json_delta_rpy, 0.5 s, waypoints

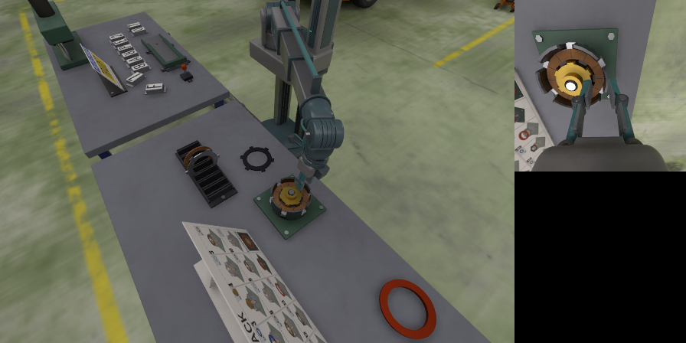R 508 715 102, 1 -9 -100, -100 -1 0, 28. Base. Camera 862 976 735, -33 -49 -81, -82 58 -2

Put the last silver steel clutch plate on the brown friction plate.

{"arm": {"position": {"x": 103.6, "y": -111.6, "z": 31.3}, "rotation": {"roll": -16.2, "pitch": -28.3, "yaw": -6.8}, "grip": 0.38}, "base": {"forward": 0.0, "left": -0.1, "turn_left": 0.0}}
